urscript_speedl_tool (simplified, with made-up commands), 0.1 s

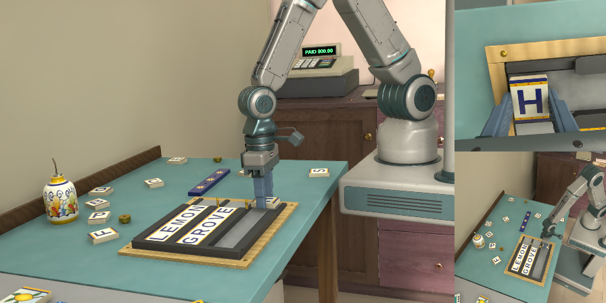R 56 371 1097, 1 100 0, -39 0 -92, 41. Base. Camera 398, -2 22 97, 100 8 0

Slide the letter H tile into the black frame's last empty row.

speedl(in_tool([-0.002, 0.035, 0.010, 0.00, 0.00, 0.00]), a=5)
rq_move(184)
set_base([0.000, 0.000, 0.00])
